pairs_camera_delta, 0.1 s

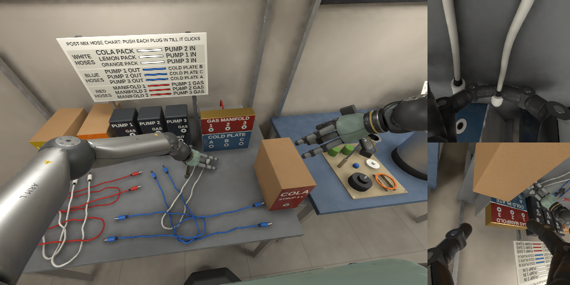R 331 -29 573, -45 14 88, -74 50 -45, 75, tips 0 -47 145, 23 102 129, 0 46 146, -23 102 129. L -86 99 899, 20 29 94, -97 -9 24, 4, tips 0 12 129, 23 -100 132, 0 -10 132, -23 -102 129. Base. Camera 739, 0 -67 -74

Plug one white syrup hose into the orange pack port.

R: position x=+0 y=+0 z=+0 grip=-1 thumb thumb_x=+0 thumb_y=+0 thumb_z=+0 index index_x=+0 index_y=+0 index_z=+0 middle middle_x=+0 middle_y=+0 middle_z=+0 ring ring_x=+0 ring_y=+0 ring_z=+0 | L: position x=+0 y=+0 z=+1 rotation rx=+0.0 ry=+0.1 rz=-0.1 grip=-4 thumb thumb_x=+0 thumb_y=-18 thumb_z=-13 index index_x=+0 index_y=+3 index_z=+3 middle middle_x=+0 middle_y=+30 middle_z=-26 ring ring_x=+0 ring_y=+6 ring_z=+5 | base forward=+0 left=+0 turn_left=+0.0
